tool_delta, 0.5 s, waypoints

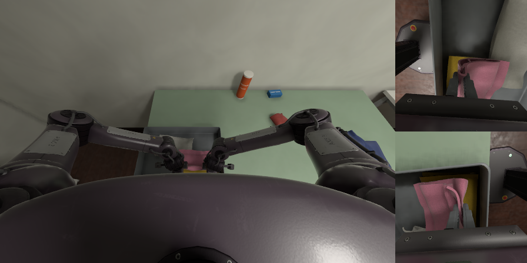R 65 761 163, -4 99 9, -1 9 -100, 7. L -91 754 165, 5 100 8, 1 -8 100, 10. Base. Head 0 62. Camera 841, 0 88 47, 100 0 0

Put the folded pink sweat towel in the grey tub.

R501511523491501501498 L501489527509501500498 B500500500
